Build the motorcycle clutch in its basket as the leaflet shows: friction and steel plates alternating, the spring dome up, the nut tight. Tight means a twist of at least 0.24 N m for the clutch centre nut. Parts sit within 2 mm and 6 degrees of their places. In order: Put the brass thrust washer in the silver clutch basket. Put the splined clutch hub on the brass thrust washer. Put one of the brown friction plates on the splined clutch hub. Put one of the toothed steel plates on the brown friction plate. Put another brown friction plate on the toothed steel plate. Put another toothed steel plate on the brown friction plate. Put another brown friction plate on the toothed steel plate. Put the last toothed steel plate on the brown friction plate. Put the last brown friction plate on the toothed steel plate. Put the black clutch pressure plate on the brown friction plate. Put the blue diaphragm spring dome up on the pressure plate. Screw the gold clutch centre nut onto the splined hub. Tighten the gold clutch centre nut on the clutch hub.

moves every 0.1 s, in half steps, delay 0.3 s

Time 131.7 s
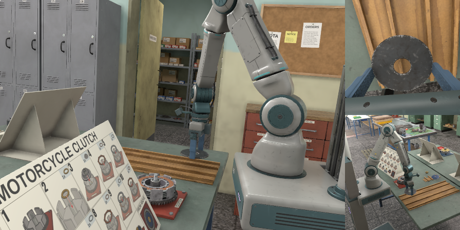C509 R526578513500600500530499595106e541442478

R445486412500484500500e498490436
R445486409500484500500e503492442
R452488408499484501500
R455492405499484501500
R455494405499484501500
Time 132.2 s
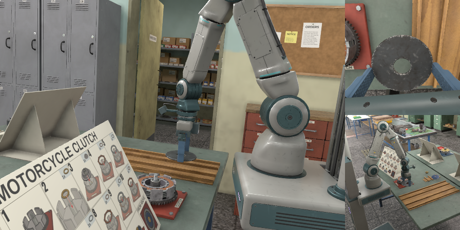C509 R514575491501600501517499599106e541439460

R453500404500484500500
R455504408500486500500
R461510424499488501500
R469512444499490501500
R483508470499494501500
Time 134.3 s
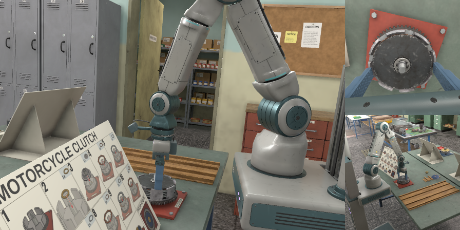C509 R497583458500600500497500600110e531445445

hold
R508500500
R514500500
hold
R503498500
hold
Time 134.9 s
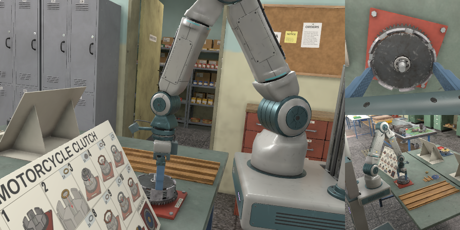C509 R499583458500600500497500600110e532444445

hold
R501474501
R493450504500500500492
R464452520
R431470538500500503500
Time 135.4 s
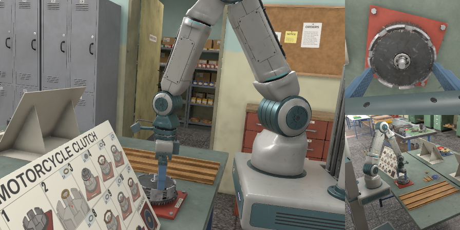C509 R499581458500600500497500600110e534443445

R414490548500500503500e463520507
R412498550500500506500
R412504547500500506500
R412508550500500506500
R412512550500500506500
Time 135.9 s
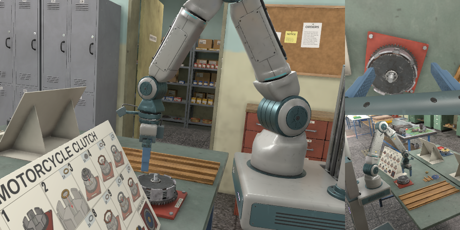C509 R482574468497600500497500600102e531445447

R412514547500500506500
R414516546500500506500
R414518548501500507500
R414520548501500507500
R415522547500500506500e450556525
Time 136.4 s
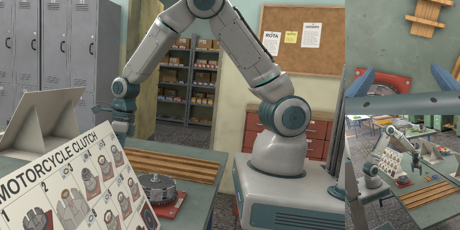C509 R458577481493600500497500600102e516456453

R415524547500500506500e451562527
R415526547500500506500e454566530
R417526546498500507500
R419528546500500508500
R431526538
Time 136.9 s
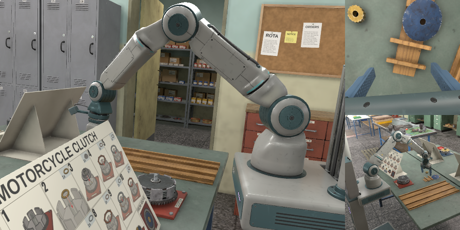C509 R432584495488599500497500600102e502472461

R447522528
R471512516500500503500
hold
hold
hold
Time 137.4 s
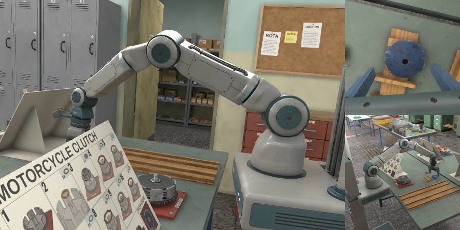C509 R418589503485599499497500600102e495488469

R496520501
R491536505
R493538504
R496526501
R500514500
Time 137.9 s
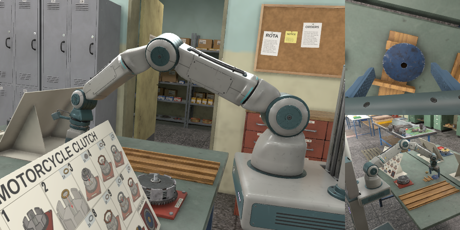C509 R417593503484599499497500600102e494491470

hold
R500500500
R500500500500502500460
R500500500500500500460
R500500500500500500460
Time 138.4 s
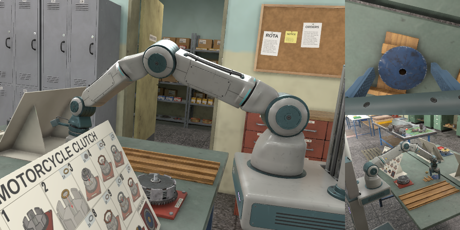C509 R416597504484599499497500600102e493494470

R500500500500500500490
R500500500500500500490
R500500500500500500490
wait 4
R500470500
R506444497
R533438480501498499500
R563454462502496496500
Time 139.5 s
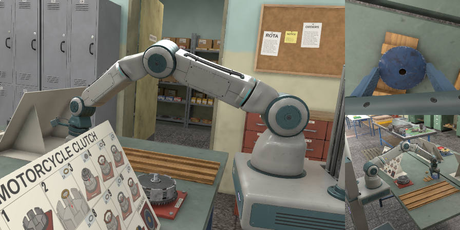C509 R416593504484599500497500600085e493492470

R578462454500494494500e538420462
R582468453500494494500e541426462
R584474452500494494500e544432465
R584476452500494494500
R584478452500496494500
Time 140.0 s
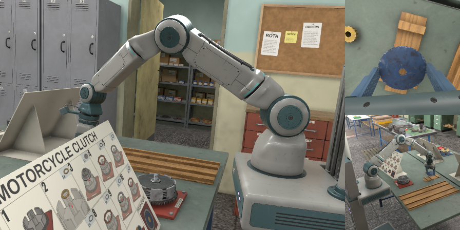C509 R432582494487599500493499600085e502472462

R585480453500496494500
R585482453499494493500
R585484450500494492500
R585486450502494493500
R585488450500494494500
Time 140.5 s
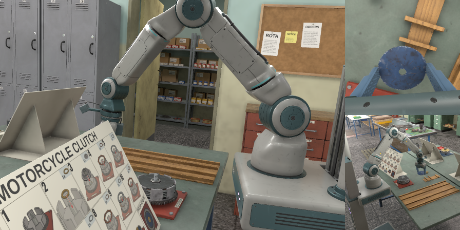C509 R458576480492600499488500599085e516456454

R585492450500494494500
R584496452500494494500
R585500450500496494500
R584504452500496494500
R569508460502496496500
